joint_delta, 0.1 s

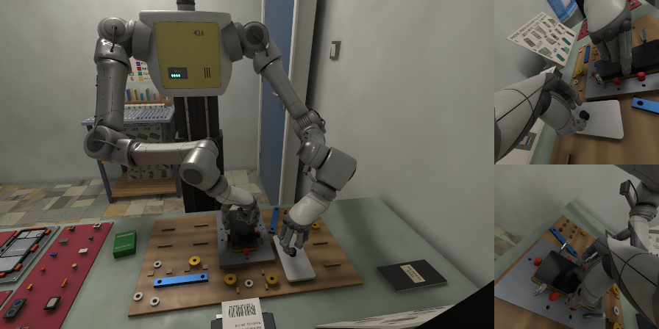R joints 37 11 -58 90 50 -62 -21, 519 136 57, 0 2 -100, 6 100 2, 45, tips 12 8 134, 17 90 135, 7 48 70, -11 46 62. L joints 21 33 -19 92 62 -69 -39, 625 264 64, 1 -2 -100, -50 87 -3, 29, tips 15 -28 134, 25 -73 135, 7 -73 135, -11 -44 72. Torso joints 841. Base. Camera 1088 63 544, -88 14 -45, 15 99 1

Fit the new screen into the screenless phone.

R499500497504490499504485t500507500i500492500m500500500r500499501 L500500500500500500500501t500500500i500500500m500500500r500500499 B500500500
